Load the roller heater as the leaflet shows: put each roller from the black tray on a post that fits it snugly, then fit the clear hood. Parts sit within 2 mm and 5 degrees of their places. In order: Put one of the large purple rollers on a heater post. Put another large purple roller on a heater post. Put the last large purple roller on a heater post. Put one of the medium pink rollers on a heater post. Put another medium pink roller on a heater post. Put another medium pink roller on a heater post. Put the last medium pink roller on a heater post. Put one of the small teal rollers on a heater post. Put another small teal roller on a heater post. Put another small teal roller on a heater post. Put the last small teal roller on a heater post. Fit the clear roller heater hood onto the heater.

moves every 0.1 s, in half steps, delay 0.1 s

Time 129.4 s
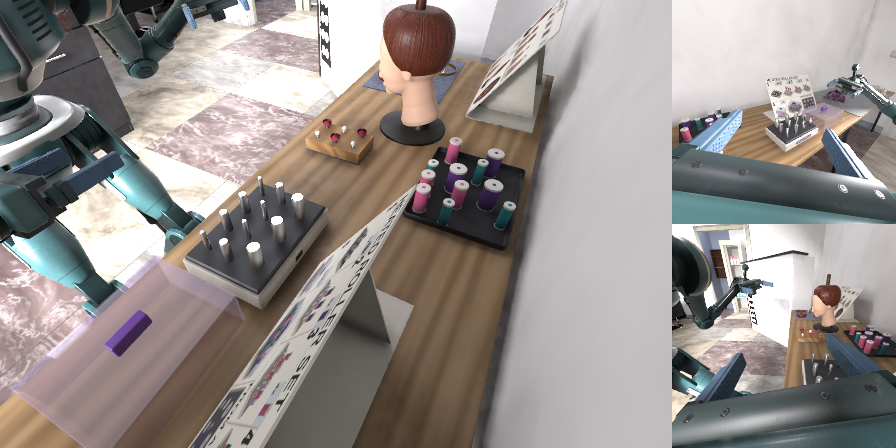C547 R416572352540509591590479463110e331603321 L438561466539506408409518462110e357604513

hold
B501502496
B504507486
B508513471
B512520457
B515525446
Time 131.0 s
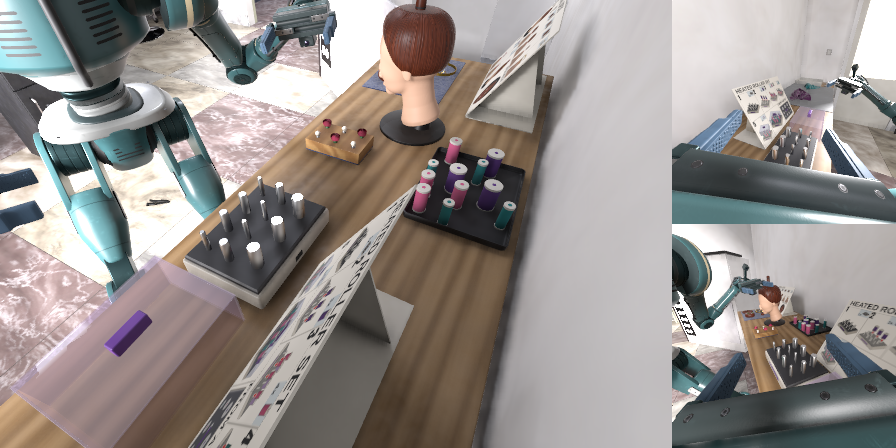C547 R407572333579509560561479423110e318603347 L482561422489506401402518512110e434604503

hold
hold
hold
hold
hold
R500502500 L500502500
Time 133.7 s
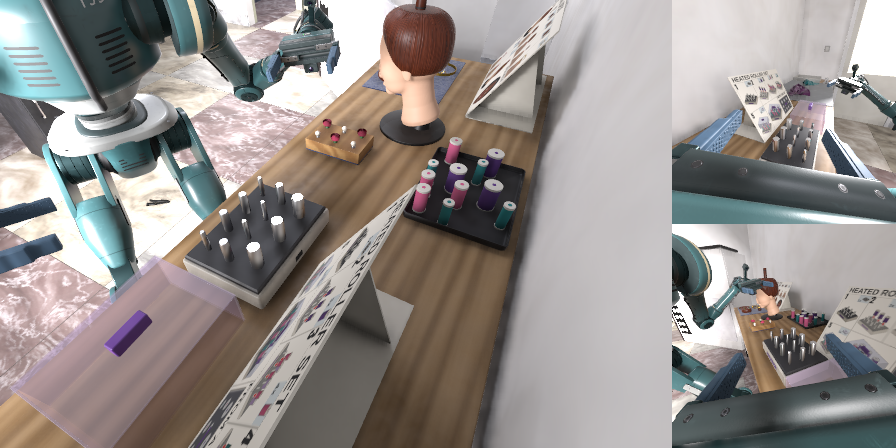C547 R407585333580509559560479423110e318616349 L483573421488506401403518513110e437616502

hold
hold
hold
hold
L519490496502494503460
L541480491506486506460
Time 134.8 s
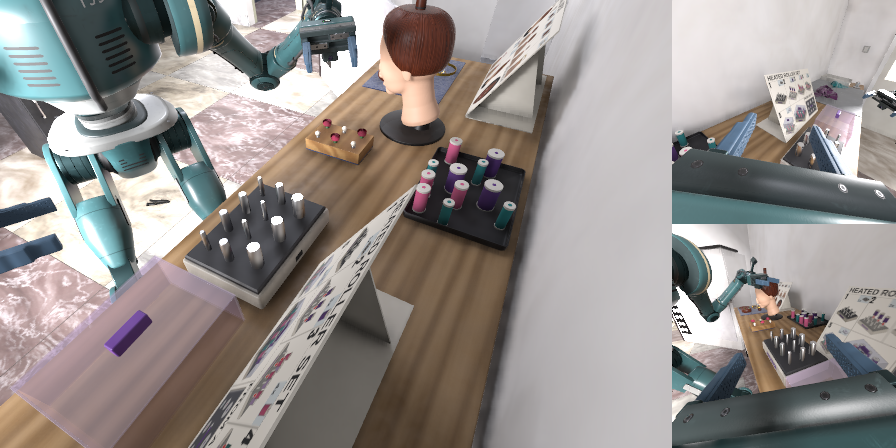C547 R407585333580509559560479423110e318616349 L501568417511515402401508490069e449609505

L567504489512466514500
L566510490512466514500
L561516490510468513500
L558522492510468513500
L556524493512466514500
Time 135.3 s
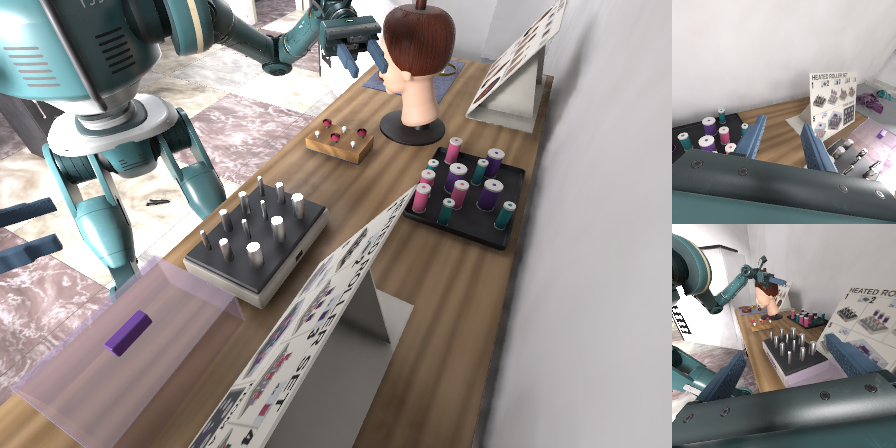C547 R407585333580509559560479423110e318616349 L519570414537527411408498461048e458600509

L553526495512466514500
L551530496510468513500e533472497
L551532496510468513500
L549534497511468512500
L545536498511468512500
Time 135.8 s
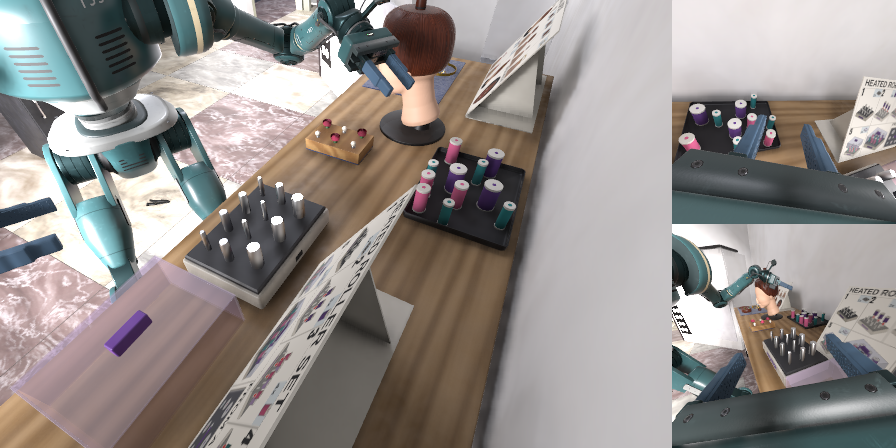C547 R407585333580509559560479423110e318616349 L533578413557542430425493434048e468592508

L543538499511466515500
L543540499511466515500
L543542499511468512500
L544546500511468512500e544450480
L541548500510468513500e546440476
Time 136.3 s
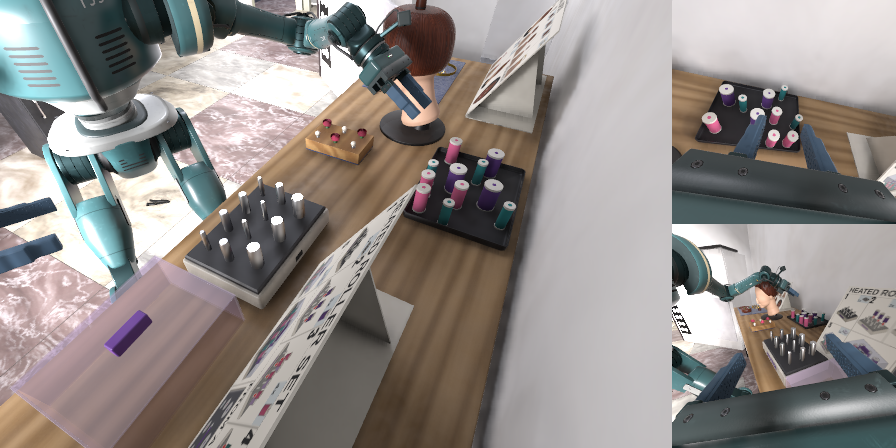C547 R407584333580509559560479423110e318616349 L545589412569556455449493414048e479584503

L537546500510470513500e544432477
L533546497509474511500e545408474
L532540504508476509500e542356469
L528536509507480508500e534326455
L522532506504484507500e524362438
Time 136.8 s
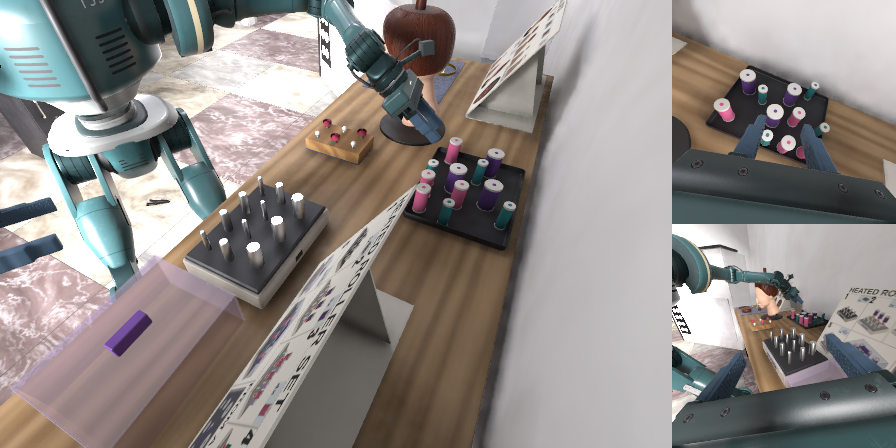C547 R407585333580509559560479423110e318616349 L555601412572565478474497404048e492559496

L515538494505488509500e519412429
L520532495504486507500e515444434
L520536495503488505500e514468439
L520536495503492505500e512482445
L515524498e506488467
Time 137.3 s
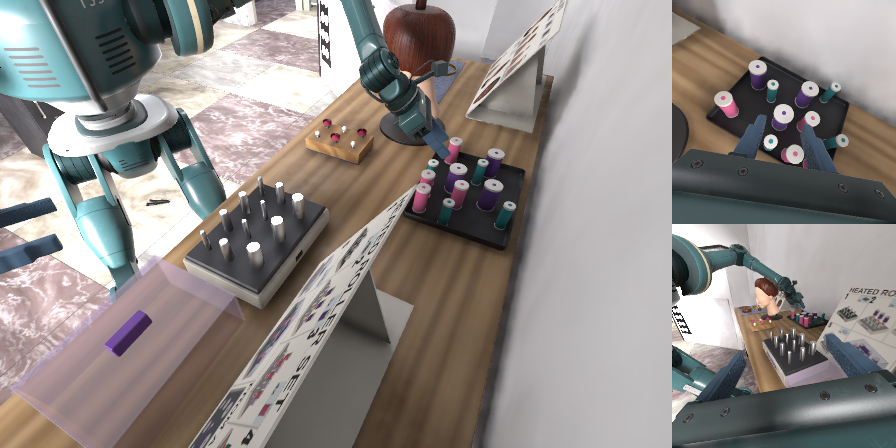C547 R407585333580509559560479423110e318616349 L561610411570570489485499401048e497535479

hold
hold
hold
L516506496
L530514492
